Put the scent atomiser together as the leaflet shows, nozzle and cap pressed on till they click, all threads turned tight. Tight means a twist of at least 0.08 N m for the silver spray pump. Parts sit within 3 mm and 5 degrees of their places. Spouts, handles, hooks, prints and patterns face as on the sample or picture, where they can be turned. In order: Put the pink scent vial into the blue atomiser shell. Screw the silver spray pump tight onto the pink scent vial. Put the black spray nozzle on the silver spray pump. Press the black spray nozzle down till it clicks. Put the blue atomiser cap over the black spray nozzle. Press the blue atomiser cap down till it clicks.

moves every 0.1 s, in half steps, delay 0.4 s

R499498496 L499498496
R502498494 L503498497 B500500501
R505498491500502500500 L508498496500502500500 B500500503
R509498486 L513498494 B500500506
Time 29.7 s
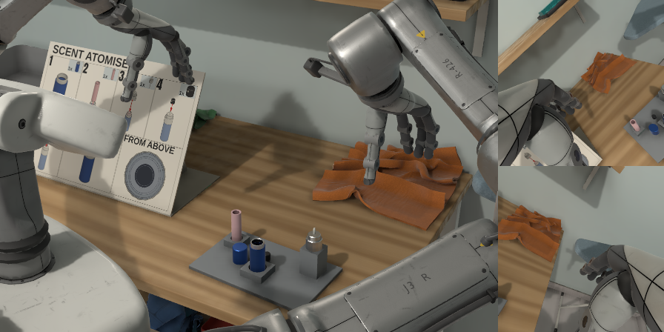C528 R546630501500600500571500570104t509490633i525612635m507613635r489613631e567598407 L455615545500600500429500430104t509510633i525388635m507387635r489387631e366610548

R514498479500504500500 L518498492500504500500 B500500509
R518498474500506500500 L525498490500506500500 B500500512
R519498471500506500500 L531498490500506500500 B500500515
R522500468500506500500 L534498489502506501500 B500500517
R526498463500508500500 L538498488503508499500 B500500518
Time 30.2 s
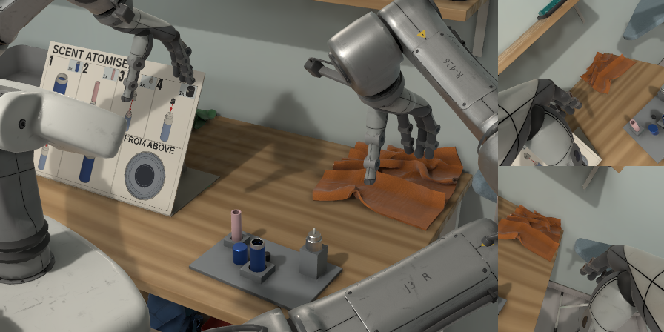C528 R547630501500600500571500570104t509490633i525612635m507613635r489613631e567598407 L455615545500600499429500430104t509510633i525388635m507387635r489387631e367610548

R529498460500508500500 L541498487501510498500 B500500520
R530498458500510500500 L543498486500510500500 B500500521
R530498458500510500500 L545498486500508500500 B500500522
R530498458500510500500 L547498487500508500500 B500500523
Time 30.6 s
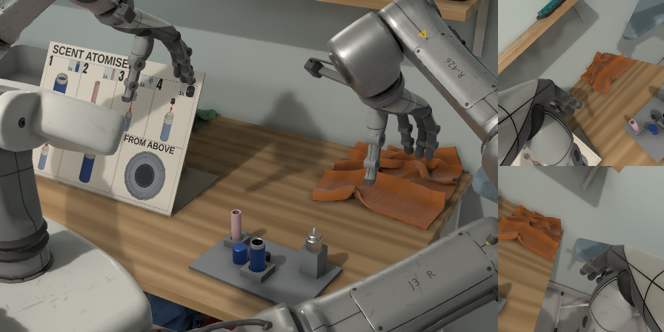C528 R547630501500600500571500570104t509490633i525612635m507613635r489613631e569598408 L456615544500600500428500430104t509510633i525388635m507387635r489387631e368611548

R530498458500510500500 L546498485501510498500 B500500523
R530498458500508500500 L543498486501510498500 B500500522
R529498460500508500500 L541498487500508500500 B500500521
R527500461498508499500 L541498487500508500500 B500500520
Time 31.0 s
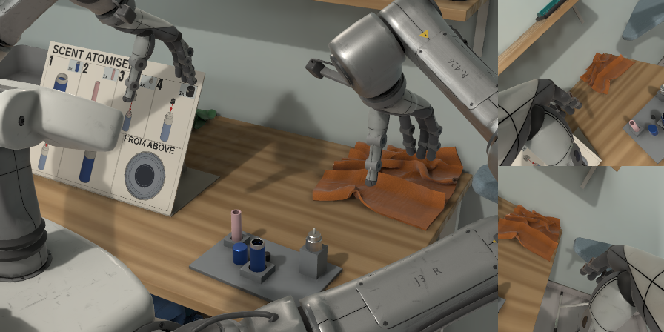C528 R547630500500600500572500569104t509490633i525612635m507613635r489613631e572598409 L456615544500600500428499430104t509510633i525388635m507387635r489387631e368611547

R525500466498508499500 L536498488501508498500 B500500518
R522498469500506500500 L531500490501506498500 B500500516
R518498474500506500500 L526498492500506500500 B500500514
R514498479 L520498492 B500500511
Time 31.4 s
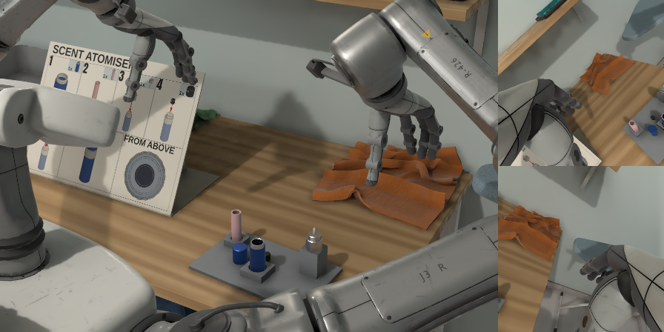C528 R547630500500600500572500570104t509490633i525612635m507613635r489613631e573599410 L456615544500600500428500430104t509510633i525388635m507387635r489387631e368611546

R510498484500502500500 L515498495500502500500 B500500508
R507498488500502500500 L508498496500502500500 B500500505
L503498497
hold
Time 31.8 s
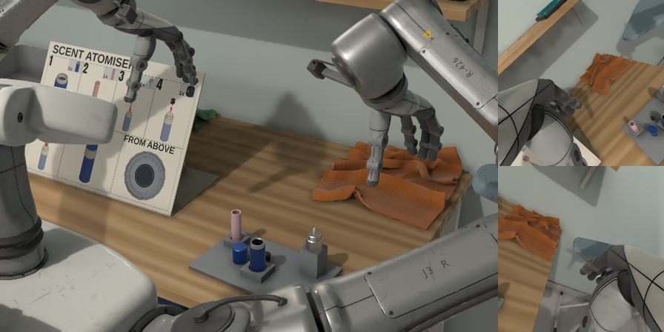C528 R547630500500600500572500569104t509490633i525612635m507613635r489613631e574599410 L456615544500600500428500431104t509510633i525388635m507387635r489387631e367611545

hold
hold
hold
L500502494496500499500
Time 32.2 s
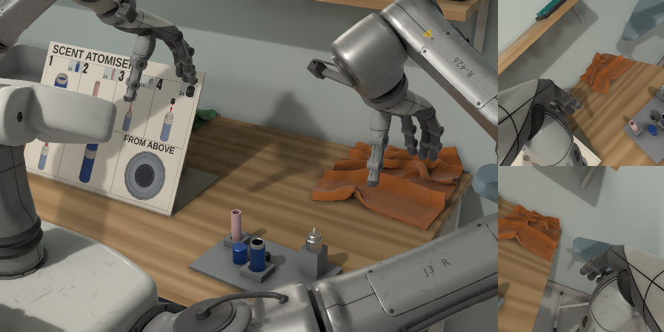C528 R547630500500600500572500570104t509490633i525612635m507613635r489613631e575599410 L456615544500600500428500431104t509510633i525388635m507387635r489387631e367611544

L504508484491500497500
L507516475484502496500e501512503
L510522465476502496500e501514503
L512524453469502493500e499522504
L512526443460500492500e501528504
L511526434451498493500e501532504
